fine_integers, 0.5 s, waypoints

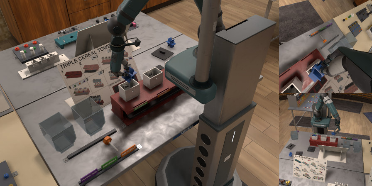R 266 320 1082, 13 -54 -83, -14 82 -56, 0, tips 15 40 125, 22 54 126, 3 53 126. Base. Camera -570 828 1811, 62 -43 -66, -60 -80 -4
26555,32046,108186,-2719,29119,-8822,0,1520,3958,12463,2175,5364,12579,350,5294,12572,0,0,0

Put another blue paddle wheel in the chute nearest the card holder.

28529,31823,103743,-984,29559,-8906,0,1614,4942,12156,2101,4733,12355,392,4866,12377,0,0,-1
